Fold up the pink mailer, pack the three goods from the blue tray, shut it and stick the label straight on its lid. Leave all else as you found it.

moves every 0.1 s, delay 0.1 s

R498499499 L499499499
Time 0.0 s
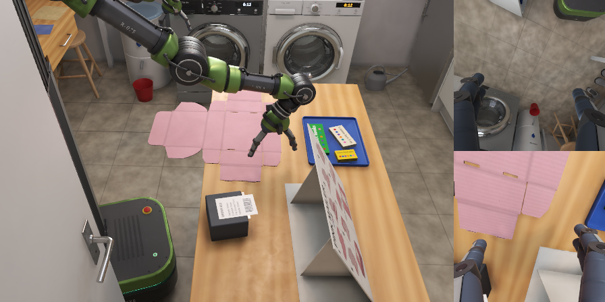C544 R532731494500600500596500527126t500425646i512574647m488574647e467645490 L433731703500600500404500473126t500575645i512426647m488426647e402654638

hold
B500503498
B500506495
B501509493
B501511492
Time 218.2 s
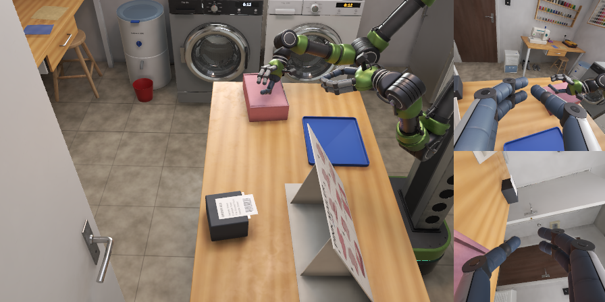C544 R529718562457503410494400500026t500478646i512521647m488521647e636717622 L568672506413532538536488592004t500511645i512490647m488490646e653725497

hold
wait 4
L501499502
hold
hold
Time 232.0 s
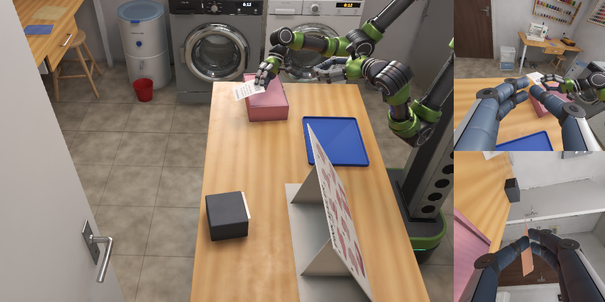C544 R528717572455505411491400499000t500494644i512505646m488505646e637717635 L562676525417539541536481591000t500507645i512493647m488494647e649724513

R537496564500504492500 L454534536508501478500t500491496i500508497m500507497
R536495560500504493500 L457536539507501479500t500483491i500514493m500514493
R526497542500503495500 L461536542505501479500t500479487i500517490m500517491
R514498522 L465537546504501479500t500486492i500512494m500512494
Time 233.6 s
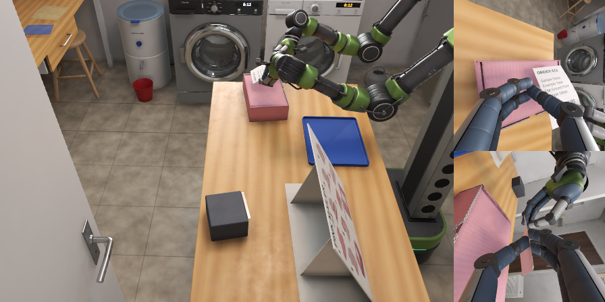C544 R542715596450511414481402499000t500494644i512505646m488505646e647723643 L530717576466581547510453588000t500505644i512496646m488496646e627713533

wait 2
L500499499i500501500
hold
Lt500499500
hold
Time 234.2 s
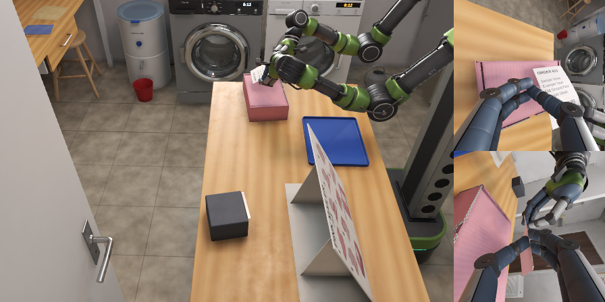C544 R542715596450511414481402499000t500494644i512505646m488505646e647723643 L529717575466581547510453588000t500505644i512496646m488496646e627713533

hold
R498508499497501495500
R495516499494502491500t500517491
R494521499492503488500
R496521499493503487500
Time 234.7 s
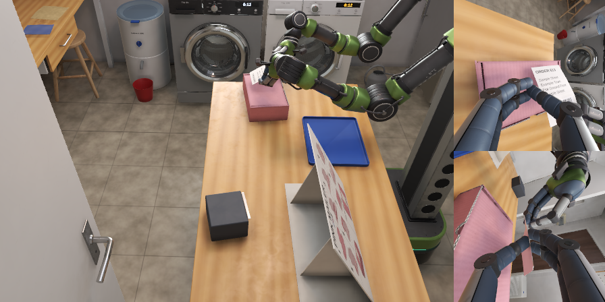C544 R541719596450510414475403503000t500493644i512505646m488505646e647723643 L529717575466581547510453588000t500504644i512496646m488496646e627713533

R501519500496502486500
R505516500499501486500
R507514501501500484500
R507513500502500483500
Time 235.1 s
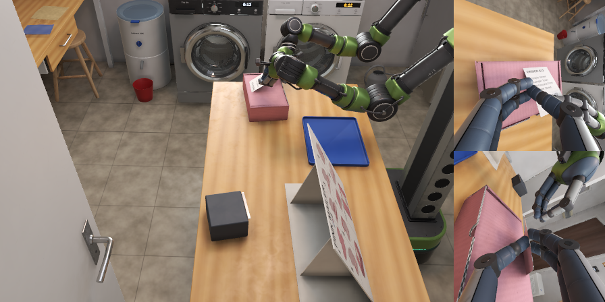C544 R541725596450514415459409508000t500493644i512505646m488505646e646722643 L529717575466581547510453588000t500504644i512496646m488496646e627713533

R506512500502500481500
R505510500502500481500 L501501502
R504506500501500487500 L501504508500500498500
L500509517500500497500
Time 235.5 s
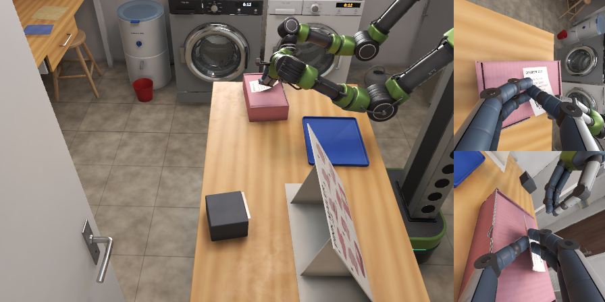C544 R543730596454527415440420507000t500493644i512505646m488505646e642720643 L529718576466581547510453588000t500504644i512496646m488496646e627713533

R502500500500499498500 L500512525500500495500
L500516531501500495500
L500518534501500494500
R501499500500500500500 L500519534501500494500
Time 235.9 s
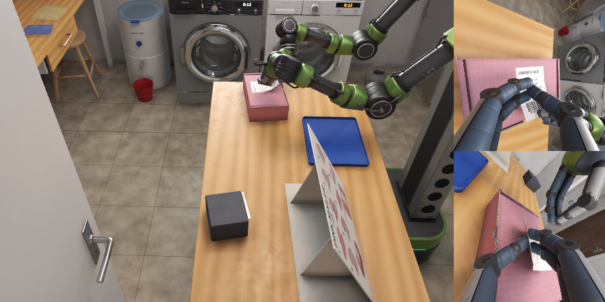C544 R543730596456529415438422506000t500493644i512505646m488505646e641720643 L529722584471583548508452587000t500504644i512496646m488496646e626712537

L501518525
L502517516
L502517508
R501499500 L502517505
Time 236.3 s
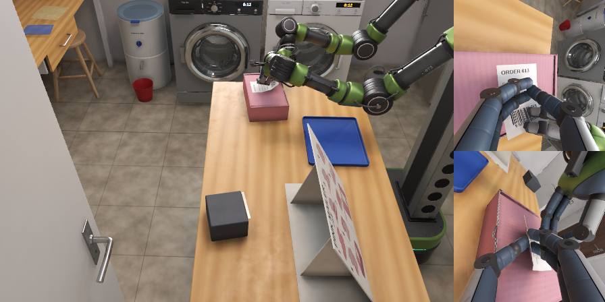C544 R543730596456529415438422506000t500493644i512505646m488505646e641720643 L529730593475584548505451587000t500504644i512496646m488496646e626712540

L502516504
L502515502
L502515501
L503517501
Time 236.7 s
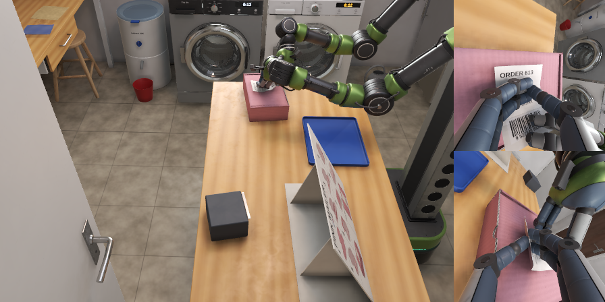C544 R543731596456529415437422506000t500493644i512505646m488504646e641720643 L529733594475584549506451587000t500505644i512496646m488500644e627713540

L503520501m500496502
L503522502t500498499
Ri500480489m500485492 L503520502499500499500t500498499
Lm500490505
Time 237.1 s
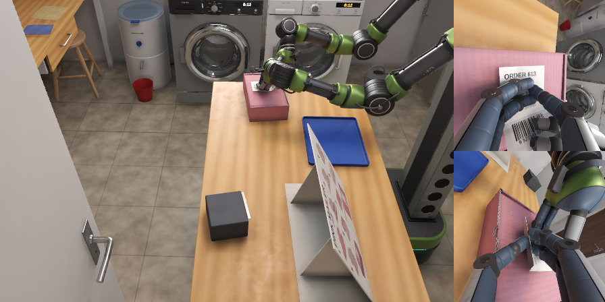C544 R543731596456529415437422506000t500492644i512505646m488502646e641720643 L529735593474583549506451587000t500508645i512499645m488506640e627713540

Lt500497499
Lt500488495i500504498m500495503
Lt500480490i500510495m500501500
Lt500476486i500513493m500504498
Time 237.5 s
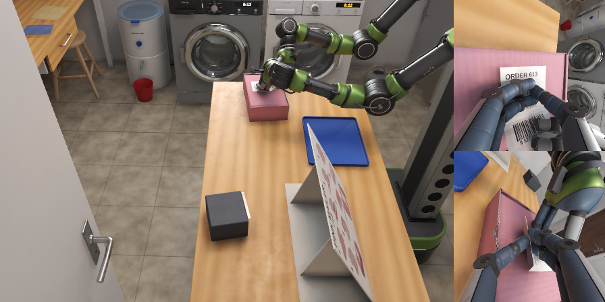C544 R543731596456529415437422506000t500492644i512505646m488502646e641720643 L529736593474584548506451587000t500509645i512500644m488507640e626713540

R500500501500500500500 Lt500476487
hold
Lm500505498
hold
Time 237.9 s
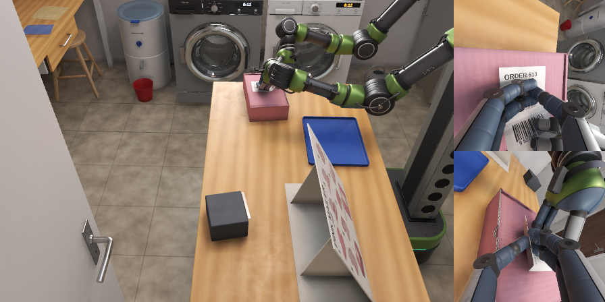C544 R543731596456529415437423506000t500492644i512505646m488503646e641720643 L529736593474584548506451587000t500507644i512502644m488507640e626713540

R500500500500500500500
hold
Ri500479488
Lt500479488i500510494m500504498
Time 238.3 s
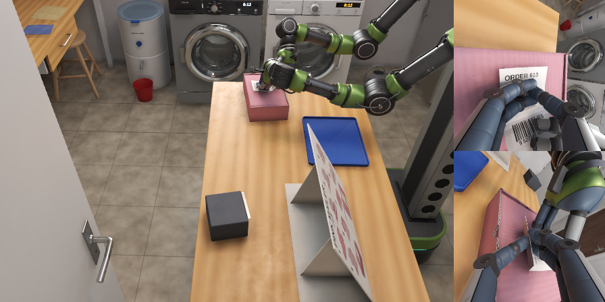C544 R543731596456530415437423506000t500492644i512505646m488503646e641720643 L529736593474583549506451587000t500506644i512502644m488507640e626713540

Lm500503498
Rt500510496i500489495m500493497 Lm500504498
Rt500500499i500499500m500499500 Lt500480488i500509494m500503498
Rt500498500i500501500m500501500 Lt500479488i500510494m500504498
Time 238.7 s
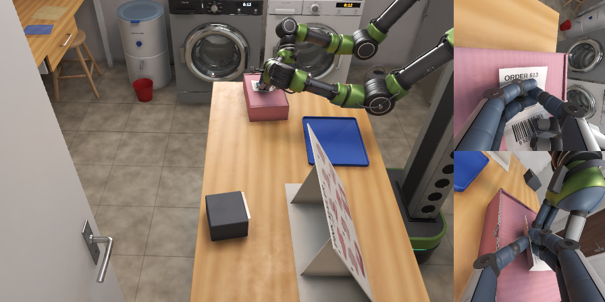C544 R543731596456530415437423506000t500492644i512506647m488503646e641720643 L529736594474584549506451587000t500506643i512502643m488507640e626713540

Rt500497500i500503500m500503500
Rt500497500i500504500m500504500
Rt500493500i500508499m500510500
Rt500492501i500507500
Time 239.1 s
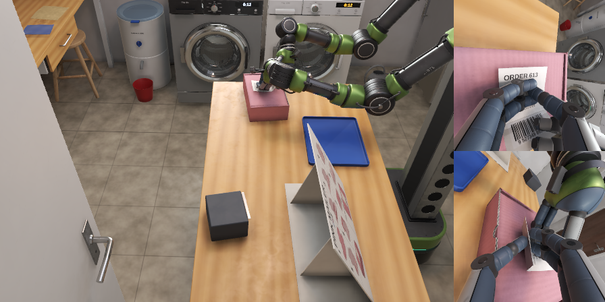C544 R543731596455530416437423506003t500488644i512510647m488507646e641719643 L529736594474583549506451587000t500506643i512502643m488506640e626713540

R501502500t500491501i500505500m500507500
Rt500491501
Rt500492501
Rt500492501m500501500
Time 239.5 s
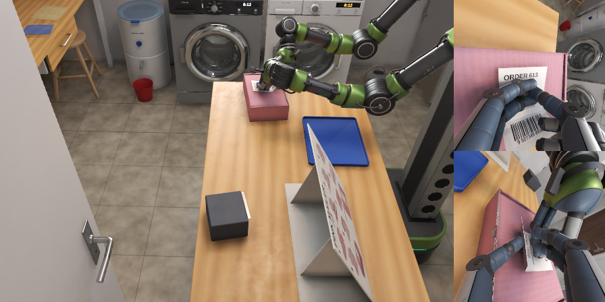C544 R543730596456529415437422506014t500483644i512515646m488514646e640719643 L529736594474583549506451587000t500506643i512502643m488506640e626713540

Rt500493502
Rt500493502
Rt500493502
R501502500m500501501
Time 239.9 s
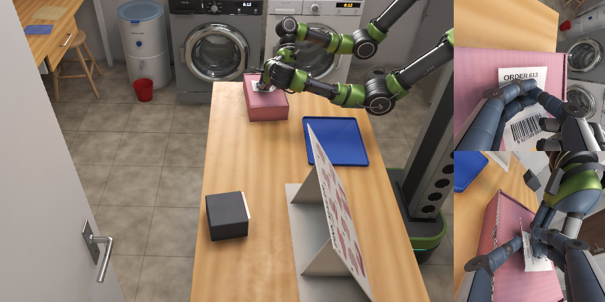C544 R543730596456529415437423506016t500482645i512515646m488514646e640719643 L529736594474583549506451587000t500506643i512502643m488506640e626713540

R502499500499500501500
R504497500t500494502
R506497499
R508498499t500498501
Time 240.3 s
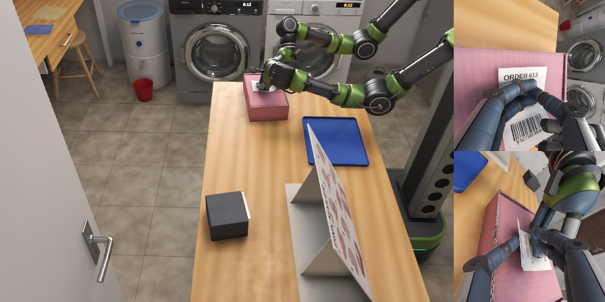C544 R544730597455529415438422506021t500477647i512515646m488515647e641720643 L529736594474583549506451587000t500506643i512502643m488506640e627713540

R510498499t500501500
R511498499
R512498499t500503499
R513498499t500503499
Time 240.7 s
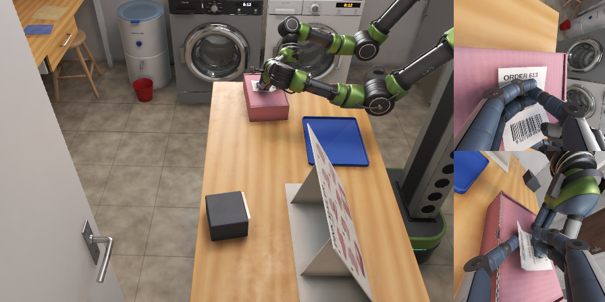C544 R545730596455529416438422507021t500477647i512515646m488515647e644721643 L529736594475583549506451587000t500506643i512502643m488507640e627713540

R513498500t500504498 Lt500481491i500509495m500504498
R513497500 Lt500485494i500506497m500501500
R513497500t500504498
R513498502500500502500t500503500 Lt500484494
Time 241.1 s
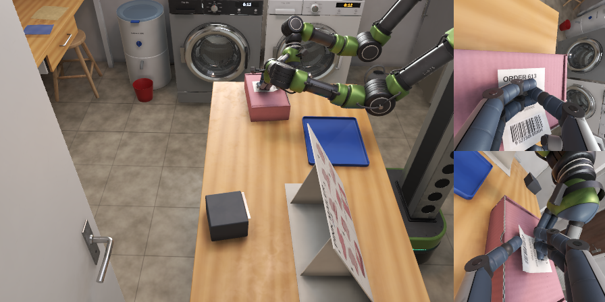C544 R550729596455528415438422507016t500481645i512515646m488515647e647723643 L530736594474583549506451587000t500505643i512501644m488506641e627713540

R520494503499500506500 Lt500483493i500508496m500502499
R522492503499500508500 Lt500483492i500509496m500503499
Rt500501500 Lt500482491i500510495m500504498
R506498501
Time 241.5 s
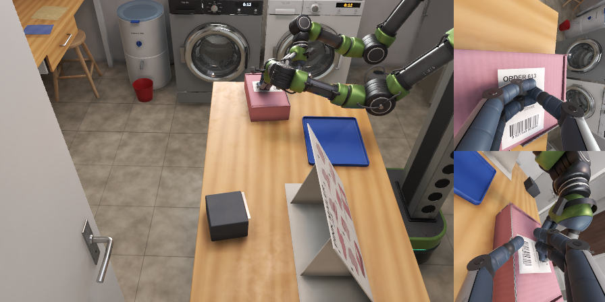C544 R557726597453524415444417507014t500483646i512515646m488515647e654726643 L530735594474583549506450587000t500505643i512501644m488506641e627713540

R500500500500499501500 Lt500481490i500511494m500505497
Lt500480490
Lt500479489i500512493m500506497
R500500503500500501500t500496500i500504500m500504500 L501517501
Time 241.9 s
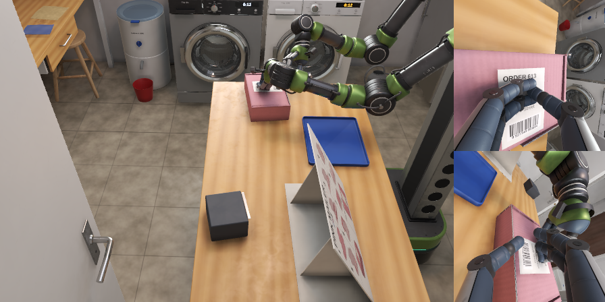C544 R557726597454524415445417507014t500484646i512515646m488515647e654726643 L530735594474583549506450587000t500505643i512501644m488506641e627713540

R506497518501499505500t500488500i500513500m500512500 L501511501
R512494535503499510500t500480500i500520500m500520500 L502505501
R516491548504498513500t500481500i500520500m500519500 L505501501499500498500
R519489552504497515500i500513500 L509498501499500498500
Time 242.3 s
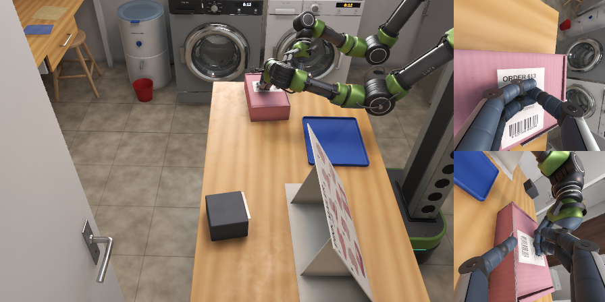C544 R560725607452522415453412504048t500467646i512532647m488532647e658728646 L530735594475584549505451587000t500504643i512501644m488505642e627713540

R520488553504497515500 L516498501499500496500
R521488549504497515500 L522500501500500495500
R515491534503498510500 L525500500500500495500t500483490i500510494m500507496
L526502500501500495500i500511494
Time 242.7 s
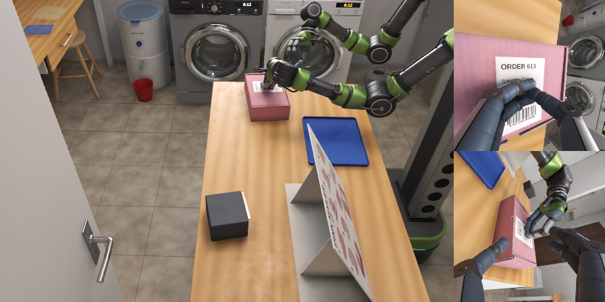C544 R566721624452518414468405498059t500461646i512538647m488538647e663729650 L536735594479585548503451587000t500503643i512500644m488504642e630716540

R503499504 L522504500500500495500t500484491i500510495m500506497
L517506499500501496500m500507497
L511505499500501497500t500483490i500511494
L505504499t500488494i500508497m500504499
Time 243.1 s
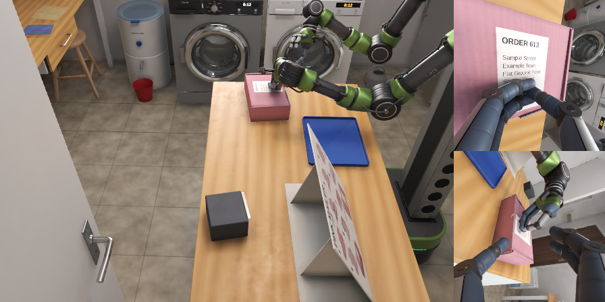C544 R566720625452518414469405498059t500461646i512538647m488538647e663729650 L542736594483586549501450587000t500503643i512500644m488503642e634718539

L496502499500500499500t500494497i500502499m500498501
L487500499500500501500t500501500i500497501m500493503
L478500498499500502500t500498499i500499500m500496502
L472499498499500503500t500490495i500504498m500501500
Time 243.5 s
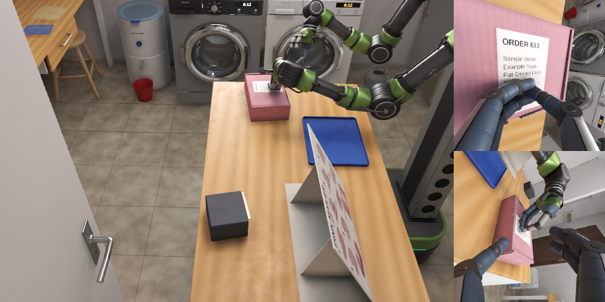C544 R567721625452518414469405498059t500461646i512538647m488538647e663729650 L539736594483586549501450587000t500505644i512499644m488502643e631716540

L469499497499500503500i500505498m500502500
L469499497500500504500t500488494i500506497m500502499
L471500496500500504500t500490495i500505498m500502500
L474501496t500494498i500502500m500498502
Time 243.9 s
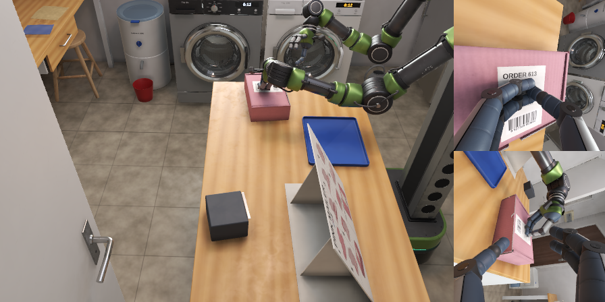C544 R566721625452518414469405498059t500461646i512538647m488538647e664729650 L528735594480585549503451587000t500504644i512499644m488503642e623710540

L482502497500499503500t500497499i500500501m500496502
L490500497500499503500
L501484495499499505500
L510467489499500507500m500496503
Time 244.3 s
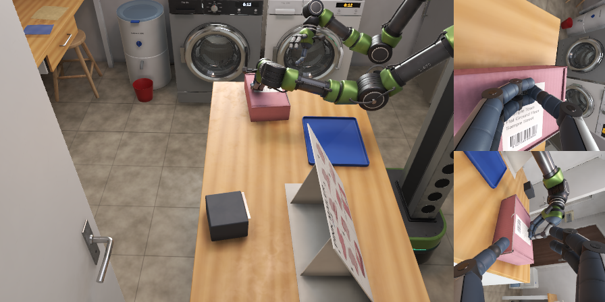C544 R566721625452518414469405498059t500461646i512538647m488538647e664729650 L523734592477584548504451587000t500505645i512499646m488502643e620708540

L519458478499500508500t500496498i500501499m500498502
L526462465500500507500t500495498i500502499
L530469456500500505500t500494498i500503499m500500501
L530474451500500504500t500493497i500504499
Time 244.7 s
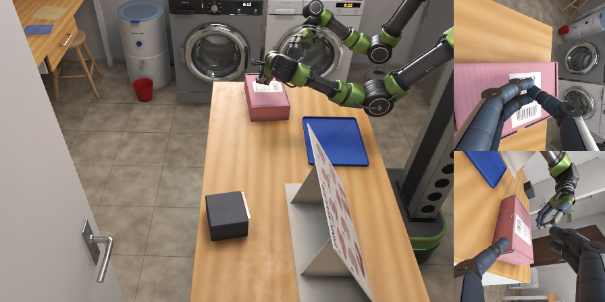C544 R567720625452518414469405498059t500461646i512538647m488538647e664729650 L532720580469582548509452588000t500504645i512498646m488502643e627713535

L530476451500500504500
L530476451499500504500t500495498i500503499
L531476451499501504500t500499499i500499500m500497502
L529477453500501503500t500501500m500495503
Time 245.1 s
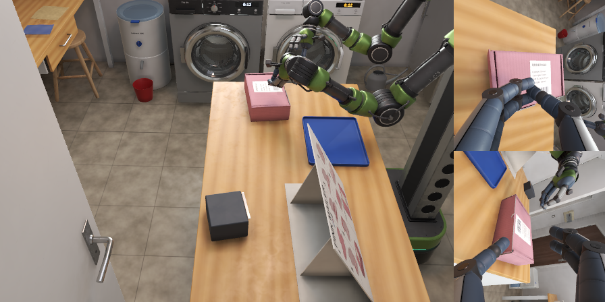C544 R566721625452518414469405498059t500461646i512538647m488538647e664729650 L540713565465581547511453588000t500504645i512498646m488502644e633718529

L521484467500501502500i500498500
L511491483i500499500m500495502
L504497495t500499499
hold
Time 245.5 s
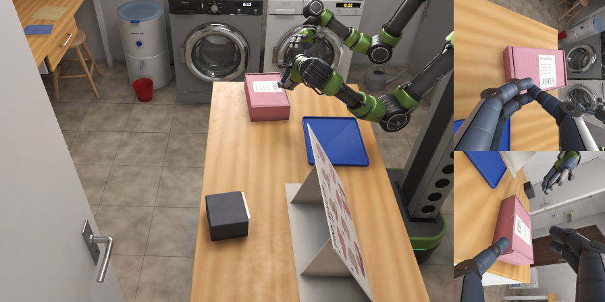C544 R566721624452518414469405498059t500461646i512538647m488538647e664729650 L545709557464580548512454588000t500505645i512497646m488501644e635719525

Lm500495502
Lt500500499
Lm500495502
hold
R501500499 Lt500501499m500494502
hold
Lt500501500
Lm500493503
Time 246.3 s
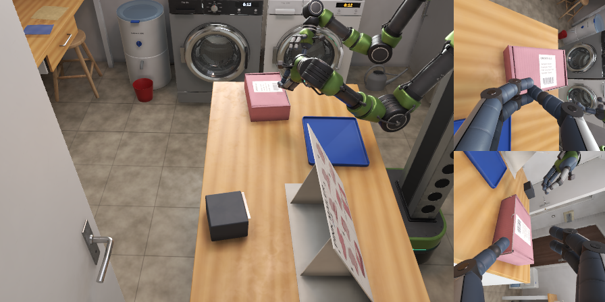C544 R566721624452518414469405498059t500461646i512538647m488538647e664729650 L545709557464580547512454588000t500506644i512498645m488500643e635719525

Lt500501500
hold
hold
R506496505500506501500 L508496500t500503501i500497501m500495502
R511492510500512501500 L515493501t500515502i500486502m500486502
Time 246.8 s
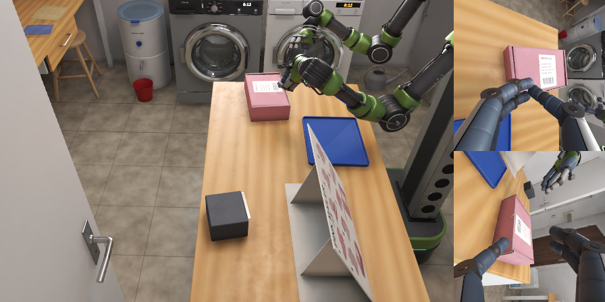C544 R566721624452518414469405498059t500461646i512538647m488538647e664729650 L545709557464580547512454588000t500507644i512498645m488494646e635719525

R515489514500517500500 L521491501t500527502i500474502m500476502
R517488514500518500500 L524490502t500527500i500479500m500477500
R516488514500518500500 L524490502i500480499m500482499
R515489514500518500500 L523491502t500507499
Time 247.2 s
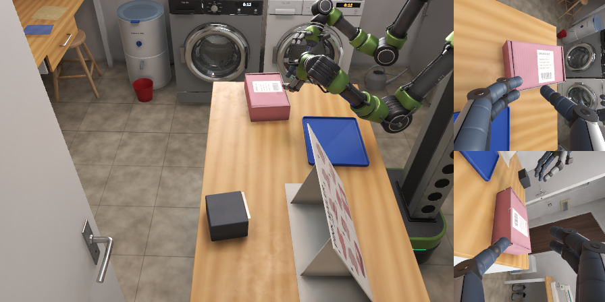C544 R571717629436518425469405504059t500461646i512538647m488538647e674732647 L552706557464580547512454588042t500533646i512476647m488472647e639721525

R515489514500518500500 L522491502t500501500i500493500m500496500
R514490513500517500500 L520491502m500499500
R511492509500512501500 L515493501
Lt500499500
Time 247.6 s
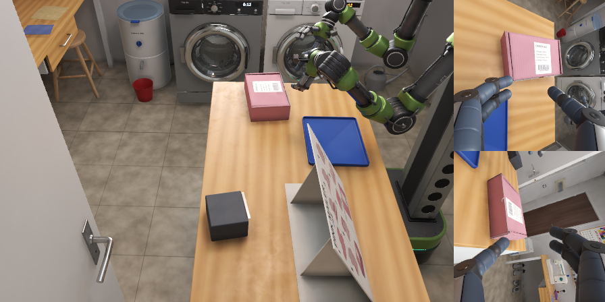C544 R575714634422518440470405510059t500461646i512538647m488538647e683733645 L559703558464580547512454588053t500536645i512467647m488466647e642723526

hold
Lt500499500
Lt500499500m500501500
Lt500499500
